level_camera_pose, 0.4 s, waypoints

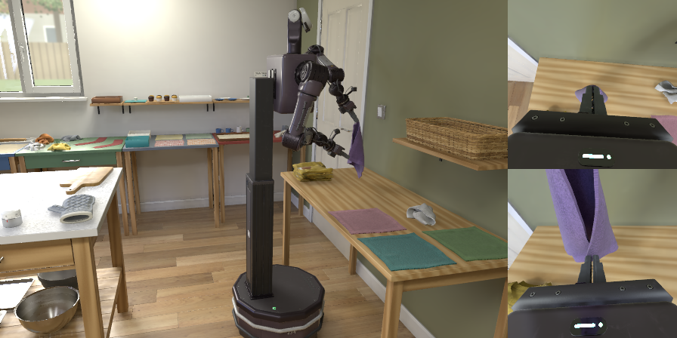R 522 497 2045, 80 53 29, 34 -1 -94, 3. L 568 295 2082, 60 79 13, 21 0 -98, 1. Base. Camera 676, 0 27 96, 100 0 0
R630624761580553529534499406003 L642574770560579513521500402001 B500500500

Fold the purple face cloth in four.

R630624761580553529534500406000 L642574770560579513521500402000
